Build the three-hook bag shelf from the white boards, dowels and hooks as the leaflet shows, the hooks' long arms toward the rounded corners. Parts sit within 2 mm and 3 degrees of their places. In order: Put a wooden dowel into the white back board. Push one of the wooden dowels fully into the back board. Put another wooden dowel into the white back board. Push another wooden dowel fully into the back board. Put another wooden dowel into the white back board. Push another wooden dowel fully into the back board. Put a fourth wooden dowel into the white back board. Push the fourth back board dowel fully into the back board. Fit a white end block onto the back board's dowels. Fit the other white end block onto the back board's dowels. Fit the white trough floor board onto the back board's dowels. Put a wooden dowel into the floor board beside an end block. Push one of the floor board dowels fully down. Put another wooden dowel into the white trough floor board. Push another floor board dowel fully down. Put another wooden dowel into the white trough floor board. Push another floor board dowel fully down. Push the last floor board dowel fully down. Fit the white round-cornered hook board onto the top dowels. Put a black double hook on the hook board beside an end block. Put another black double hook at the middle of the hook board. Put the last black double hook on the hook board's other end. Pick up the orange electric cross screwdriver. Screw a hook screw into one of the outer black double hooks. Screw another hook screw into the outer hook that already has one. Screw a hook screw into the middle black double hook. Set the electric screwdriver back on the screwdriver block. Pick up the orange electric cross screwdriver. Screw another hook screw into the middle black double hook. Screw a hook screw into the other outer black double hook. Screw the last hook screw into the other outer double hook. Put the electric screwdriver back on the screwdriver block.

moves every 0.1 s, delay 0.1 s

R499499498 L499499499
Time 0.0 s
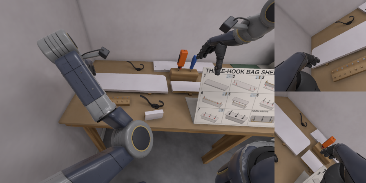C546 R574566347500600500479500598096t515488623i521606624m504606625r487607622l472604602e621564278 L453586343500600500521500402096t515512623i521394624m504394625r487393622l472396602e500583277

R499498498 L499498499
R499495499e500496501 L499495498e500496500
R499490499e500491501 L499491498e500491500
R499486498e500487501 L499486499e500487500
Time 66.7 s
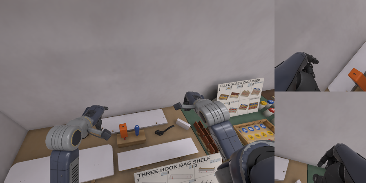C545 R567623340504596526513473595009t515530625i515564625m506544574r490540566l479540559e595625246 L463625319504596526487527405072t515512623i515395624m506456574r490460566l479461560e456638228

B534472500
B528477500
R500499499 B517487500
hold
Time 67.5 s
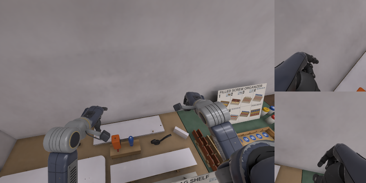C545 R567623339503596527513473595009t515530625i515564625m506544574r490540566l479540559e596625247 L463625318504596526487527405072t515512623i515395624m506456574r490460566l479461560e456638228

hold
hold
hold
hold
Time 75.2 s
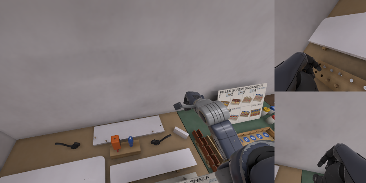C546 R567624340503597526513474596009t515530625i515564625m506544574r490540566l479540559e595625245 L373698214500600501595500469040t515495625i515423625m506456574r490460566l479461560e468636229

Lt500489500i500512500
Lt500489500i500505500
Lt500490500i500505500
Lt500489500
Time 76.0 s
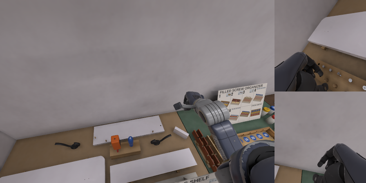C546 R567624340503597526513474596009t515530625i515564625m506544574r490540566l479540559e595625245 L373700214500600500595500469010t515473624i515438625m506457574r490460566l479461560e468636229

L499511499t500495500i500502500m500500499r500500499l500500499
L499506499t500496500m500500498r500499498l500499498
L500502499i500502499r500500497l500500498
Lt500501500i500498500m500500502r500500501l500500501
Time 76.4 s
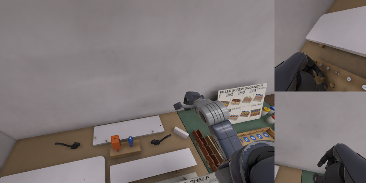C546 R567624340503597526513474596009t515530625i515564625m506544574r490540566l479540559e595625245 L373704214500600500595500469006t515469624i516441625m506456572r490460564l478460558e467636228

Lt500499501i500501501
Lt500497501i500501501
Lt500496500
Lt500498499i500502499
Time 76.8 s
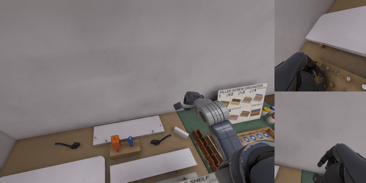C546 R567624340503597526513474596009t515530625i515564625m506544574r490540566l479540559e595625245 L373704214500600500595500469004t515468625i516442626m506456574r490460566l478461559e467636228

Lt500496499i501504499m500500498r500500499l501500499
Lt499499500i500501500m500500499r500500501l501500500
Lt500497500i501503500m500500498r500500499l501500499
Li500502499m500500498r500499498l500500498
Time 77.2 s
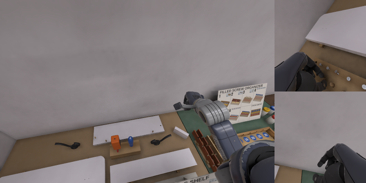C546 R567624340503597526513474596009t515530625i515564625m506544574r490540566l479540559e595625245 L373704214500600500595500469000t515465624i516444625m506456573r490460566l479461559e467636228

Lt500497499i500503499m500500497r500500497
Lt500497499r500500497
Lm500500498r500500498l500499499
hold
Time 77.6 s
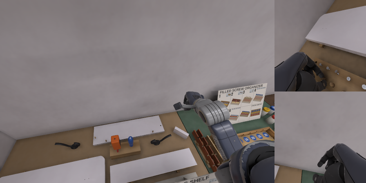C546 R567624340503597526513474596009t515530625i515564625m506544574r490540566l479540559e595625245 L373704214500600500595500469000t515464624i516444625m506456570r490460563l479461557e467636228

hold
hold
hold
hold
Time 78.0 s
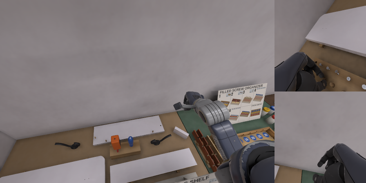C546 R567624340503597526513474596009t515530625i515564625m506544574r490540566l479540559e595625245 L373704214500600500595500469000t515464624i516444625m506456570r490459562l478460556e467636228

hold
hold
hold
hold
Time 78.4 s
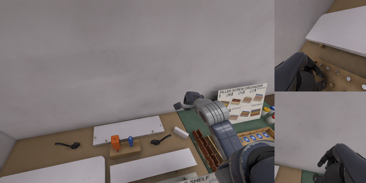C546 R567624340503597526513474596009t515530625i515564625m506544574r490540566l479540559e595625245 L373704214500600500595500469000t515464624i516444625m506456570r490459562l478460556e467636228

hold
hold
hold
L500495500
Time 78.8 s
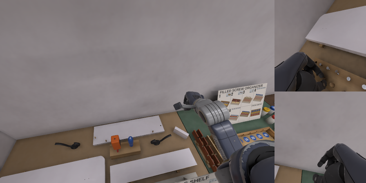C546 R567624340503597526513474596009t515530625i515564625m506544574r490540566l479540559e595625245 L373704214500600500595500469000t515464624i516444625m506456570r490459562l478460556e467636228

L500490500
L500488499
L500488499
L500486499
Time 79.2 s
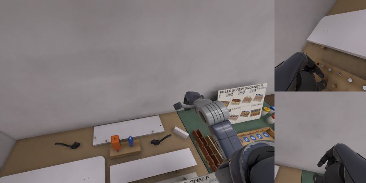C546 R567624340503597526513474596009t515530625i515564625m506544574r490540566l479540559e595625245 L373700214500600499595500469000t515464624i516444625m506456570r490459562l478460556e468636228

L500482499
L500479499
L500479499
L500487499
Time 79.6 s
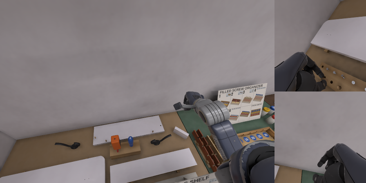C546 R567624340503597526513474596009t515530625i515564625m506544574r490540566l479540559e595625245 L373692214500600499595500469000t515464624i516444625m506456570r490459562l478460556e469635229

hold
hold
hold
hold
L503495505501501500500
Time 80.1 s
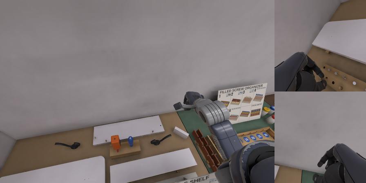C546 R567624340503597526513474596009t515530625i515564625m506544574r490540566l479540559e595625245 L373690214500600499595500469000t515464624i516444625m506456570r490459562l478460556e469635229

L506490512501503500500
L511484522501506501500
L515478531502508501500
L518473537502510502500e521492501
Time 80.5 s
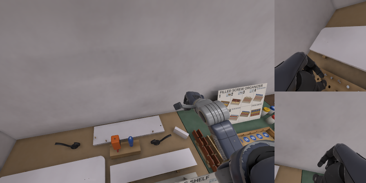C546 R567624340503597526513474596009t515530625i515564625m506544574r490540566l479540559e595625245 L377685222499600501593501463000t515464624i516444625m506456570r490459562l478460556e473634228

L519471539502511502500
L520471540503511501500
L520471541503511501500
L519471541503510502500
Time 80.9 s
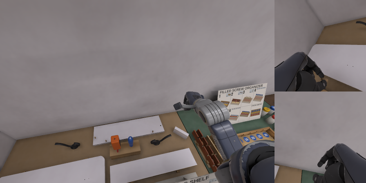C546 R567624340503597526513474596009t515530625i515564625m506544574r490540566l479540559e595625245 L385672240497600504586505449000t515464624i516444625m506456570r490459562l478460556e482631227

L519471540503511502500
L519471540503511501500
L519470540503511501500e502499493
L519470540502511501500e498502493
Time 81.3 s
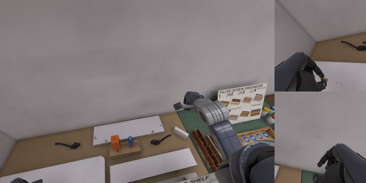C546 R567624340503597526513474596009t515530625i515564625m506544574r490540566l479540559e595625245 L393659258495600508576509436000t515464624i516444625m506456570r490459562l478460556e487628223

L519471540502510502500
L519471541503511502500
L519470541503511501500
L519470540503511501500
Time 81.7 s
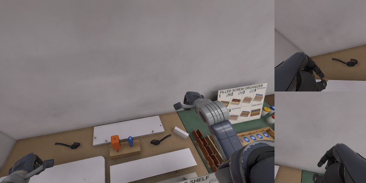C546 R567624340503597526513474596009t515530625i515564625m506544574r490540566l479540559e595625245 L402646277494599512564513424000t515464624i516444625m506456570r490459562l478460556e484630219

L519471540503511501500
L519471540503511502500
L519470540502511502500
L519470540502511501500
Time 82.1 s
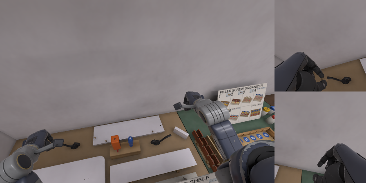C546 R567624340503597526513474596009t515530625i515564625m506544574r490540566l479540559e595625245 L410633295493598517551518416000t515464624i516444625m506456570r490459562l478460556e466636218

L519470540503511501500
L519470541503511501500
L519470540503510501500e434483537
L519471539503510501500
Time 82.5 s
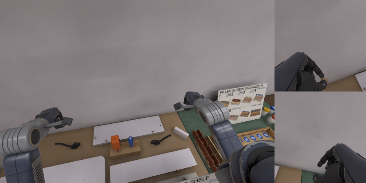C546 R567624340503597526513474596009t515530625i515564625m506544574r490540566l479540559e595625245 L419620314494598521536521409000t515464624i516444625m506456570r490459562l478460556e435636228

L517473536502510502500
L514478528502508501500
L510484518502505500500
L507489511502504500500
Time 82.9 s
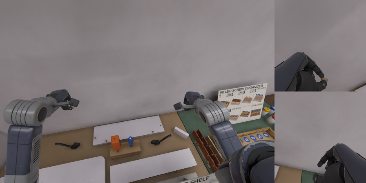C546 R567624339503597526513474596009t515530625i515564625m506544574r490540566l479540559e595625244 L426610328495597523523524406000t515464624i516444625m506456570r490459562l478460556e416627244

L504492507
L501496503501501500500
hold
hold
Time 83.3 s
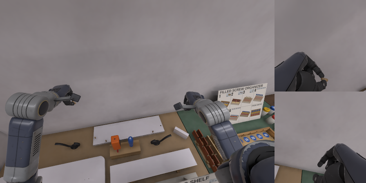C546 R567624339503597526513474596009t515530625i515564625m506544574r490540566l479540559e595625244 L427607332496597525521525405000t515464624i516444625m506456570r490459562l478460556e414624249

hold
B500500499
B500498494
B498496483
B496494470
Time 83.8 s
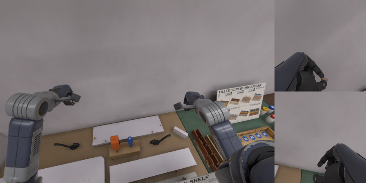C546 R567624339503597526513474596009t515530625i515564625m506544574r490540566l479540559e595625245 L427607332496597525521525405000t515464624i516444625m506456570r490459562l478460556e414624248

B495492459
B494489449
L502499499500500501500 B492487440
L502499499 B491486433
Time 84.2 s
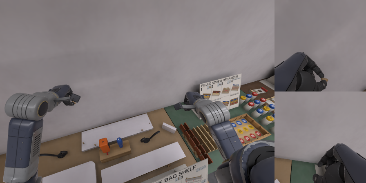C546 R567624339503597526513474596009t515530625i515564625m506544574r490540566l479540559e594625247 L427607332496597525521525405000t515464624i516444625m506456570r490459562l478460556e413624246

B491486428
B490485425
B490485424
B490485425
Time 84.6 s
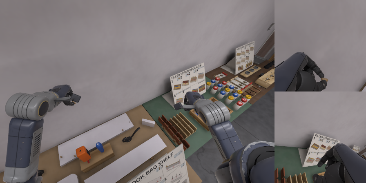C546 R567624339503597526513474596009t515530625i515564625m506544574r490540566l479540559e593625247 L427607331495597525520525405000t515464624i516444625m506456570r490459562l478460556e412624246

B491486428
B492487433
B493488441
B493489450
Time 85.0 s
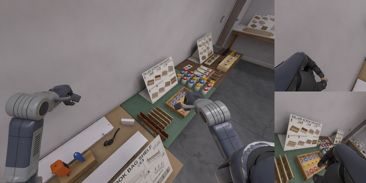C546 R567624339503597526513474596009t515530625i515564625m506544574r490540566l479540559e593625247 L427607332495597525520525405000t515464624i516444625m506456570r490459562l478460556e412624247

B495491460
B497494471
B498497483
hold
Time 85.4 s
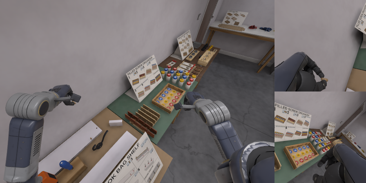C546 R566624340503597526513474596009t515530625i515564625m506544574r490540566l479540559e594625245 L427607332495597525520525405000t515464624i516444625m506456570r490459562l478460556e412624248

hold
hold
hold
hold
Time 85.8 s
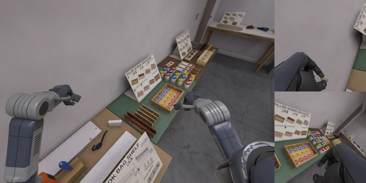C546 R567624339503597526513474596009t515530625i515564625m506544574r490540566l479540559e595625245 L427607332495597525520525405000t515464624i516444625m506456570r490459562l478460556e414624248

hold
hold
hold
hold
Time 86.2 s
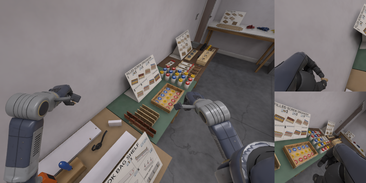C546 R567624339503597526513474596009t515530625i515564625m506544574r490540566l479540559e595625244 L427607332495597525520525405000t515464624i516444625m506456570r490459562l478460556e414624248

L497500512499499500500
L496502526498499499500
L496514529498498499500
L497529524497498499500
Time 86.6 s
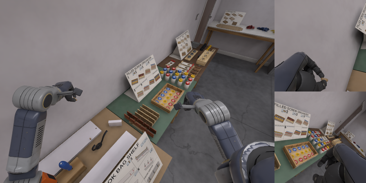C546 R567624340503597526513474596009t515530625i515564625m506544574r490540566l479540559e595625245 L426608339496597523522523405000t515464624i516444625m506456570r490459562l478460556e413622253

L498543514496497499500
L498550506497497499500
L499554502497497499500e514515480
L499554501497497499500
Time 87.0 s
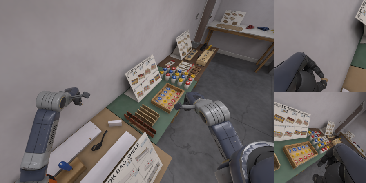C546 R567624339503597526513474596009t515530625i515564625m506544574r490540566l479540559e595625244 L425628345497599517526517405000t515464624i516444625m506456570r490459562l478460556e418625249

L499554502497497499500
L500554503496497499500
L500554503496497499500
L500553502497498499500
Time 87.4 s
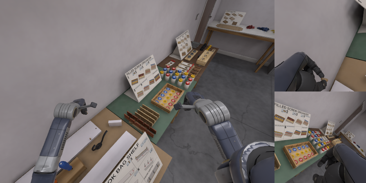C546 R567624339503597526513474596009t515530625i515564625m506544574r490540566l479540559e595625244 L425652347498599510530511405000t515464624i516444625m506456570r490459562l478460556e424630243

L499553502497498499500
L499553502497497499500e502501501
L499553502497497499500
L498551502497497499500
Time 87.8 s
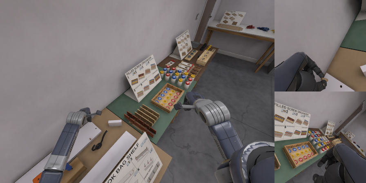C546 R567624339503597526513474596009t515530625i515564625m506544574r490540566l479540559e595625244 L425676348499600505534505406000t515464624i516444625m506456570r490459562l478460556e427632242

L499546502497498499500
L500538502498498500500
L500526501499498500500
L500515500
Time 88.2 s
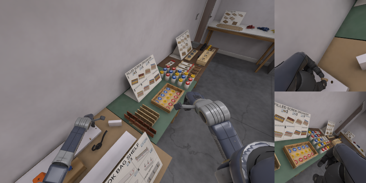C546 R567624339503597526513474596009t515530625i515564625m506544574r490540566l479540559e595625244 L425695349500600500537500407000t515464624i516444625m506456570r490459562l478460556e427631246

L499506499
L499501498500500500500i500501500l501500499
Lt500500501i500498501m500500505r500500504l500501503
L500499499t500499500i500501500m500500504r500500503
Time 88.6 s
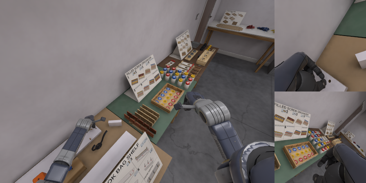C546 R567624339503597526513474596009t515530625i515564625m506544574r490540566l479540559e595625244 L424698349500600500538500407000t515462623i516447625m506456570r490459562l479460556e428631247

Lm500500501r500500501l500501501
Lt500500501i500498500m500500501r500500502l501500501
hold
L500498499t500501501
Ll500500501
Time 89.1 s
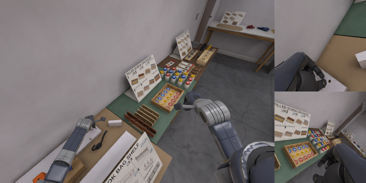C546 R567624339503597526513474596009t515530625i515564625m506544574r490540566l479540559e595625244 L424698349500600500538500407000t515462625i516445625m506456573r490460566l479461559e428631247

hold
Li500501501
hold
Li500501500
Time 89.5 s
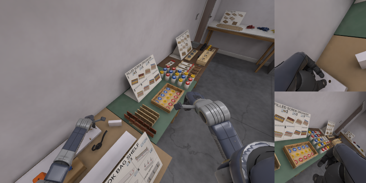C546 R567624339503597526513474596009t515530625i515564625m506544574r490540566l479540559e595625244 L424697349500600500538500407000t515462625i516444626m506456574r490460567l479461560e428631247

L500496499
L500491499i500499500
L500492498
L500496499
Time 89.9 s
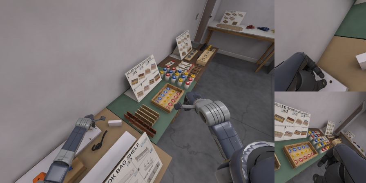C546 R567624339503597526513474596009t515530625i515564625m506544574r490540566l479540559e595625244 L424695349500600500538500407000t515462625i516444626m506456574r490460567l479461560e428631247

hold
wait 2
Lt500503501i499496501
Lt499515502i498482502
Lt500527503i498472502
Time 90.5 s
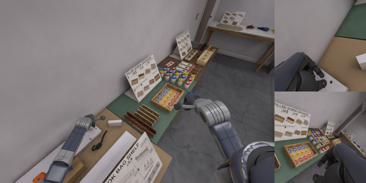C546 R567624339503597526513474596009t515530625i515564625m506544574r490540566l479540559e595625244 L424695349500600500538500407000t515464625i516442626m506456574r490460567l479461560e428631247

Lt501534501i498460498
Lt502530498i500474498
Lt501520497i501486498
Lt499516496i501490497
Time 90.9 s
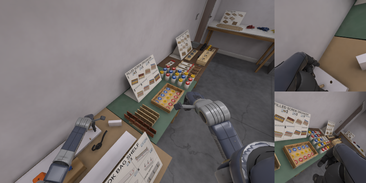C546 R567624339503597526513474596009t515530625i515564625m506544574r490540566l479540559e595625244 L424695349500600500538500407055t516500626i514402626m506456574r490460567l479461560e428631247

hold
Li500494498
hold
hold
hold
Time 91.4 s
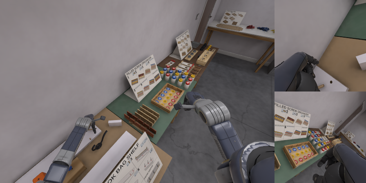C546 R567624339503597526513474596009t515530625i515564625m506544574r490540566l479540559e595625244 L424695349500600500538500407071t515512623i515396624m506456574r490460567l479461560e428631247

L488500493501503496500t500491501i500505501
L477501488502506492500t500484501i500512501
L473506486503507490500t500485499i500512501
L474511487504507490500t500488494i500507499
